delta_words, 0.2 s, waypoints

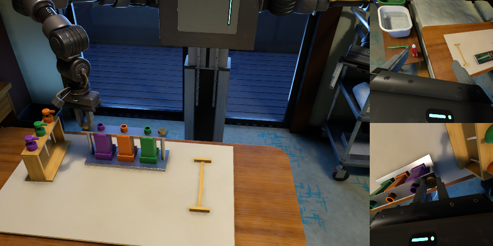R -320 664 853, 0 100 0, -96 0 29, 24. L 467 473 759, -42 64 -64, -85 -3 53, 110. Base. Camera 820, 0 61 79, 100 -1 0

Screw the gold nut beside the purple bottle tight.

R away 1 cw 28 close 8 L right 0 B500500500
